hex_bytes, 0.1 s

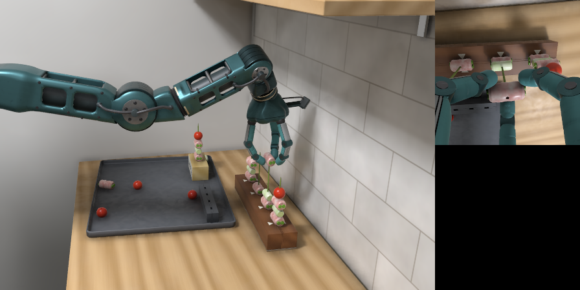R 134 408 1020, 13 99 -8, -36 -3 -93, 29, tips 0 -22 152, 20 12 152, -20 12 152. Base. Camera 587, 0 35 94, 100 -1 0

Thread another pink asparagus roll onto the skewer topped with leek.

7F57FD852800800800E83800800800800800800800800800800800800
